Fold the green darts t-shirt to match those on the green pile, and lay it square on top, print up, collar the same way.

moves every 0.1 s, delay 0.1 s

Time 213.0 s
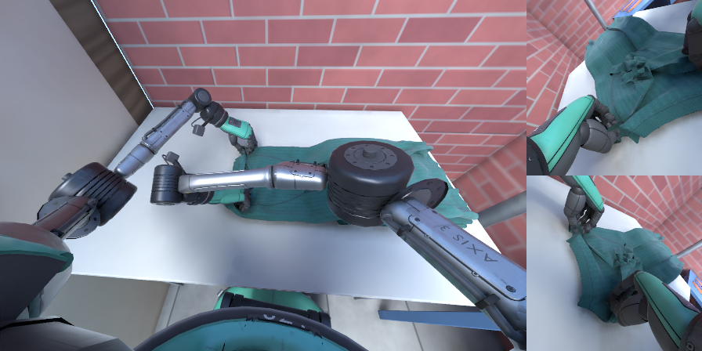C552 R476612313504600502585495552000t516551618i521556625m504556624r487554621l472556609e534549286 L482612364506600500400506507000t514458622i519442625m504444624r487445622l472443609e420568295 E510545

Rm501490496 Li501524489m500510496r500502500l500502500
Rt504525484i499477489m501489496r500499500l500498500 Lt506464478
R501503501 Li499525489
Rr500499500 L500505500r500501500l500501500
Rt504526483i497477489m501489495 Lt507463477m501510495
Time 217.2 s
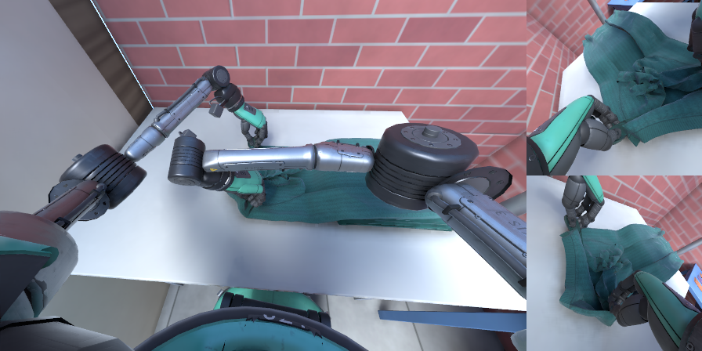C552 R485600311493600495586509549004t515539623i520558625m504558625r487558622l472559609e550545289 L490601364491600500401491506000t515458623i521443626m504445624r487450622l473448609e425562300 E510545

R502500501t500489501i501507500m500507500r500507500l500508500
R503500501t500498500i501501500m500501500r500502500l500503500
R503500501t500495500i500506500m500506500r500507500l500507500
R502500501t500499500i500502500m500502500r500502500l500502500
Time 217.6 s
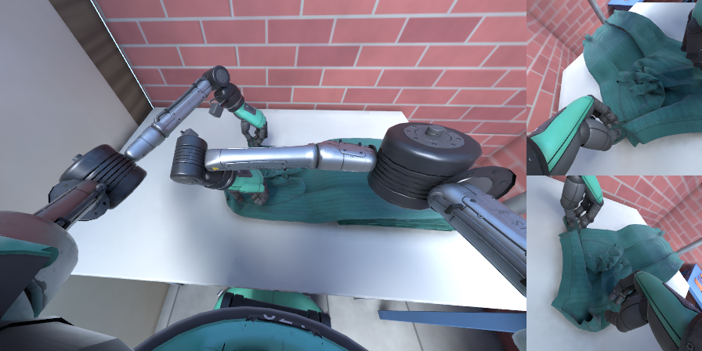C552 R486601311493600495586509549019t515530625i521563626m504564625r487564622l472566609e551545289 L490601364491600500401491506000t515458623i521443626m504445624r487450622l473448609e425562300 E510545

R502500501t500494500i500507500m500506500r500507500l500506500
R502500501t500499500i500501500m500501500r500501500l500501500
R503499501t500494500i500506500m500506500r500506500l500506500
R502499501t500498500i500501500m500501500r500501500l500501500
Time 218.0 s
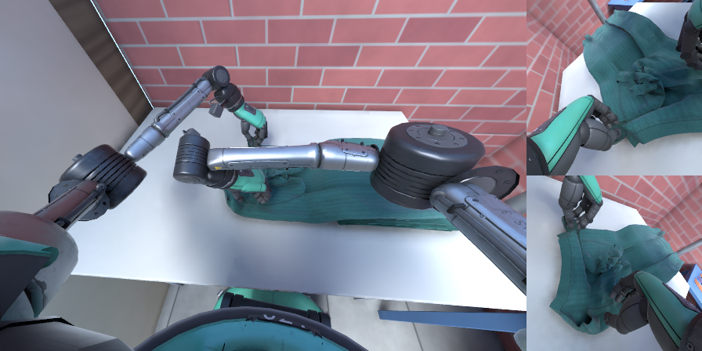C552 R487601312493600495586509549030t515525625i521569625m504570625r487570622l472572609e552545289 L490601364491600500401491506000t515458623i521443626m504445624r487450622l473448609e425562300 E510545

R501496501501499499500t500494500i500505500m500505500r500505500l501505500
R500494500503499498500t500498500i500501500m500501500r500501500l501501500e497491502
R499490500503499498500t500496500i500504500m500504500r500504500l500504500e496488502
R497489500501498499500t500499500i500502500m500501500r500501500l500501500
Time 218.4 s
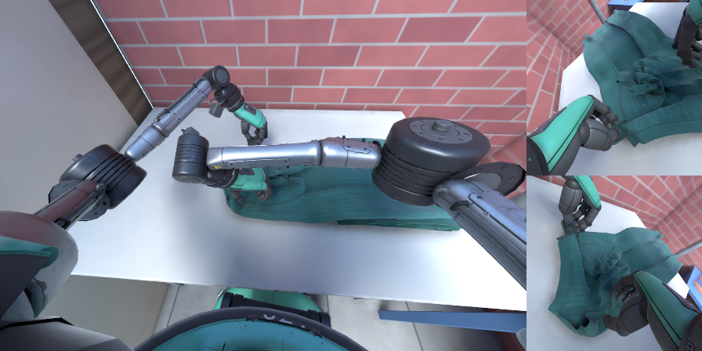C552 R487599312495600498586506551036t515521625i521572626m504572625r487573622l473575609e552542290 L490601364491600500401491506000t515458623i521443626m504445624r487450622l473448609e425562300 E510545

R495487501500496500500t500497500i500503500m500503500r500503500l500503500
R493489502500495500500i500502500
R489490504500494500500l500502500
R486493505500494500500
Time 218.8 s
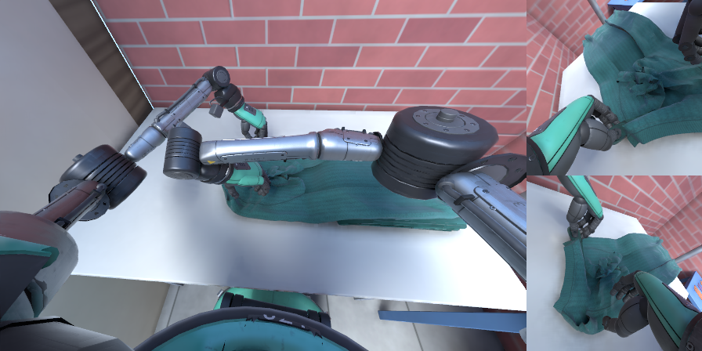C552 R484594313495600497583506556042t514519625i521575626m504575625r487576622l473577609e550539290 L490601364491600500401491506000t515458623i521443626m504445624r487450622l473448609e425562300 E510545

R484496505500494500500
R485499505500494500500
R488500504500495500500
R492501503
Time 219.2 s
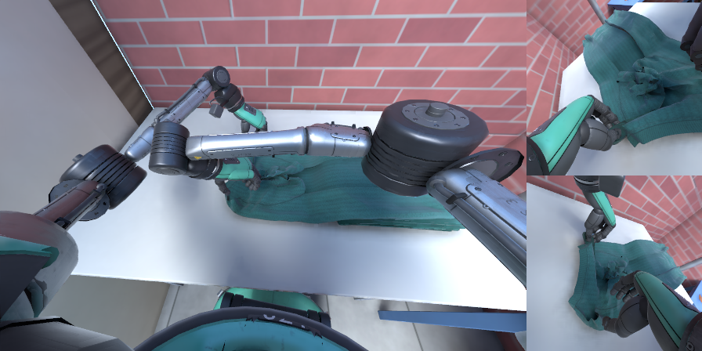C552 R479593315496600497578505562042t514519625i521575626m504575625r487576622l472578609e545537290 L490601364491600500401491506000t515458623i521443626m504445624r487450622l473448609e426562300 E510545

hold
hold
hold
R499501498t501498500i500502500m500502500r500502500l500502500
R498503497501500499500
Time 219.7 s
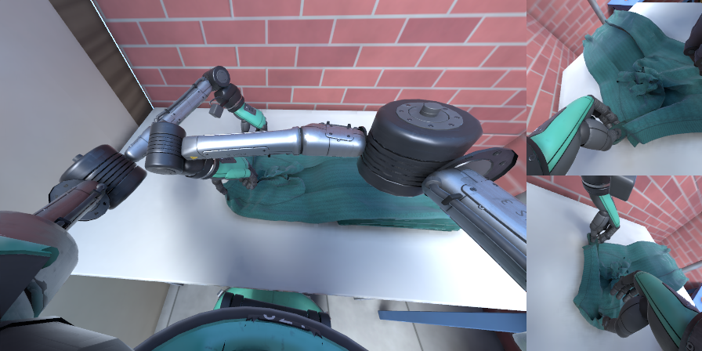C552 R478594315495600497578506563043t515518625i521576626m504576625r487576622l472578609e544537290 L490601364491600500401491506000t515458623i521443626m504445624r487450622l473448609e425562300 E510545

R497505496501501499500t500496500i500504500m500504500r500504500l500504500
R497505495501502499500
R497506494501502498500
R497507494501502498500
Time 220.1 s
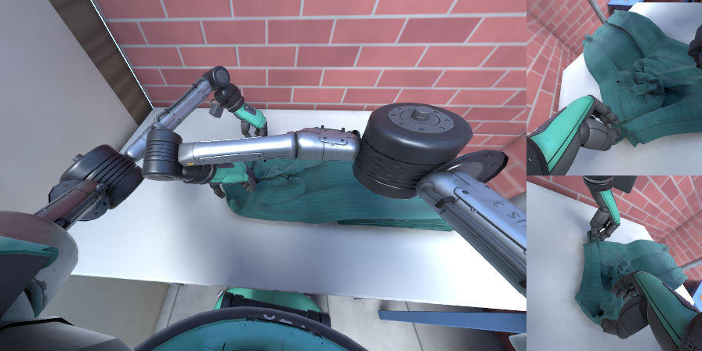C552 R476596313498600499579503561050t515515625i521579626m504579625r487580622l472582609e542538290 L490601364491600500401491506000t515458623i521443626m504445624r487450622l473448609e425562300 E510545

R498509494501502498500
R498510494501502498500
R498512495502502498500
R498513496
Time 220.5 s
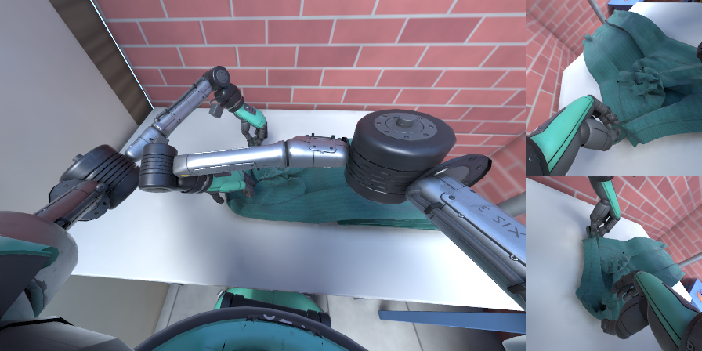C552 R476600311500600500581500559050t515515625i521579626m504580625r487580622l472582609e539540289 L490601364491600500401491506000t515458623i521443626m504445624r487450622l473448609e425562300 E510545

R499513497501501499500e496511497
R500513498501502499500e496514497
R500513498e497515496
R500512498501501499500e497514496
